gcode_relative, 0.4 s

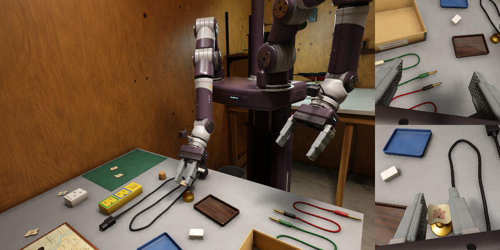R 452 132 83, 70 34 -62, 43 -90 0, 33. L 238 398 226, 67 -11 -73, -15 -99 1, 94. Base. Camera 779 734 504, -49 -81 -31, -84 54 -9

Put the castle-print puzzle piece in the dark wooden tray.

T1 G91 G1 X-40.6 Y63.6 Z-14.2 A-0.3 B0.0 C8.2 S29.7
